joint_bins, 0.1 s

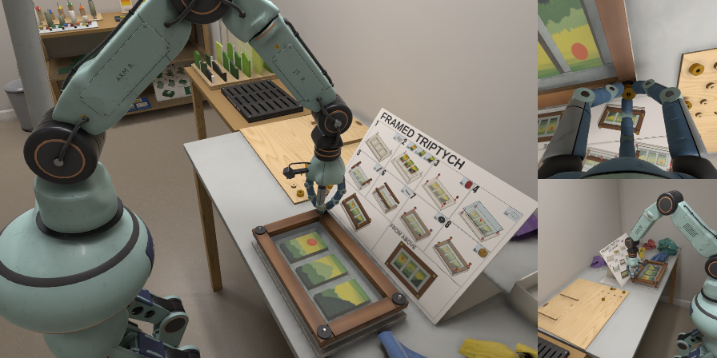R joints 14 34 101 3 38 -64, 481 -122 876, 1 0 -100, 67 74 1, 15, tips 0 -14 146, 15 8 146, -14 7 146. Torso joints 275. Base. Camera 63 -712 1478, 34 73 -59, 91 -42 -1

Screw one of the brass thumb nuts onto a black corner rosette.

128 129 127 130 130 170 1 128 128 128 128 128 128 128 128 128 128 128 128 128
